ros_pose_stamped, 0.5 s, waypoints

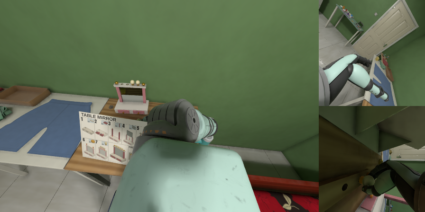R 195 -562 52, 33 -47 -82, 82 57 0, 25, tips 13 18 104, 18 57 105, 4 56 105. L 406 108 363, 48 -88 1, -84 -46 29, 81, tips 13 10 103, 18 -89 104, 3 -89 105. Base. Head -80 45. Camera 29 -82 721, 9 -70 -71, -98 -17 5
right_pose: {position: {x: 0.1947, y: -0.5616, z: 0.0521}, orientation: {x: 0.441, y: 0.845, z: -0.139, w: 0.268}}
right_gripper: {position: 0.0251}
right_thumb: {thumb_x: 0.0133, thumb_y: 0.0184, thumb_z: 0.1043}
right_index: {index_x: 0.0176, index_y: 0.0567, index_z: 0.1052}
right_middle: {middle_x: 0.0035, middle_y: 0.0555, middle_z: 0.1049}
left_pose: {position: {x: 0.4062, y: 0.1083, z: 0.3630}, orientation: {x: 0.651, y: -0.264, z: 0.552, w: 0.448}}
left_gripper: {position: 0.0806}
left_thumb: {thumb_x: 0.0127, thumb_y: 0.0103, thumb_z: 0.1033}
left_index: {index_x: 0.0178, index_y: -0.0890, index_z: 0.1043}
left_middle: {middle_x: 0.0034, middle_y: -0.0895, middle_z: 0.1053}
base: {forward: 0.0000, left: 0.0000, turn_left: 0.000}
head: {pan: -1.396, tilt: 0.777}

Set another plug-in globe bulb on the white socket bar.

right_pose: {position: {x: 0.2106, y: -0.5776, z: 0.1374}, orientation: {x: 0.483, y: 0.822, z: -0.153, w: 0.260}}
right_gripper: {position: 0.0101}
right_thumb: {thumb_x: 0.0143, thumb_y: 0.0314, thumb_z: 0.1013}
right_index: {index_x: 0.0176, index_y: 0.0477, index_z: 0.1032}
right_middle: {middle_x: 0.0040, middle_y: 0.0526, middle_z: 0.1038}
left_pose: {position: {x: 0.4060, y: 0.1085, z: 0.3631}, orientation: {x: 0.652, y: -0.264, z: 0.552, w: 0.448}}
base: {forward: 0.0001, left: 0.0002, turn_left: 0.000}
head: {pan: -1.395, tilt: 0.777}
